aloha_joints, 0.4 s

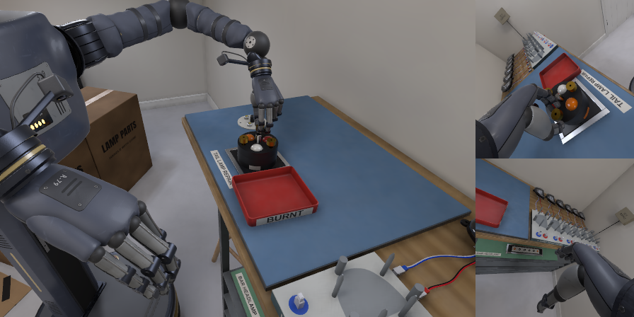R joints 69 70 -45 136 70 -95 58, 430 -262 208, 0 0 -100, 100 0 0, 96, tips 15 -12 123, 21 106 124, 4 106 125, -13 107 122, -28 104 102. L joints 106 62 -114 96 121 -50 -43, 539 262 105, 0 0 -100, -44 90 0, 27, tips 15 -26 124, 24 -68 125, 6 -68 125, -10 -41 66, -21 -39 60. Torso joints 691. Base. Camera 595 -430 497, -14 79 -59, 98 18 1
[1.855, 1.079, -1.985, 1.674, 2.117, -0.879, -0.749, 0.28, 0.015, -0.026, 0.124, 0.024, -0.068, 0.125, 0.006, -0.068, 0.125, -0.010, -0.041, 0.066, -0.021, -0.039, 0.060, 1.203, 1.215, -0.777, 2.377, 1.227, -1.659, 1.013, 1.00, 0.015, -0.012, 0.123, 0.021, 0.106, 0.124, 0.004, 0.106, 0.125, -0.013, 0.107, 0.122, -0.028, 0.104, 0.102, 0.691, 0.000, 0.000, 0.000]

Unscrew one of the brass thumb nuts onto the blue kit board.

[1.700, 0.851, -1.827, 1.289, 2.348, -1.431, -1.600, 0.28, 0.015, -0.026, 0.124, 0.024, -0.068, 0.125, 0.006, -0.067, 0.125, -0.010, -0.041, 0.066, -0.021, -0.039, 0.059, 1.199, 1.219, -0.778, 2.378, 1.225, -1.654, 1.013, 1.00, 0.015, -0.012, 0.123, 0.021, 0.106, 0.124, 0.004, 0.106, 0.125, -0.013, 0.107, 0.122, -0.028, 0.104, 0.102, 0.692, 0.000, 0.000, 0.000]
